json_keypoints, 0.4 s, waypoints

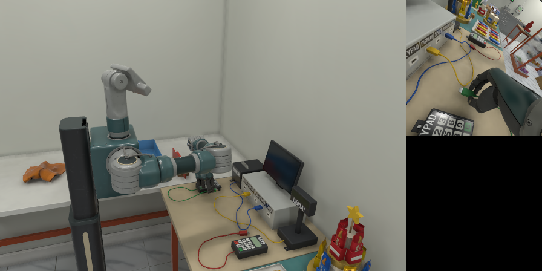R 442 102 56, 16 -2 -99, -11 -99 0, 12, tips 15 32 124, 23 61 125, 7 57 125, -10 40 59, -22 40 54. Base. Camera 14 -1052 825, 30 88 -38, 95 -31 2
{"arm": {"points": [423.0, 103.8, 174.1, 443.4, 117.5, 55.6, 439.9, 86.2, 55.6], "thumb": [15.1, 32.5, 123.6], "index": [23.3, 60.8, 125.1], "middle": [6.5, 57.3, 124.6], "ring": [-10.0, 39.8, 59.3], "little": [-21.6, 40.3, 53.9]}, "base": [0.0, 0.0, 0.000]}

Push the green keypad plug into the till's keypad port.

{"arm": {"points": [477.7, 81.1, 177.8, 497.1, 89.5, 59.3, 495.2, 69.6, 59.2], "thumb": [16.0, 41.1, 121.6], "index": [22.5, 56.4, 123.8], "middle": [6.3, 55.3, 123.5], "ring": [-10.0, 41.1, 57.1], "little": [-21.7, 41.8, 51.2]}, "base": [0.1, 0.0, 0.000]}
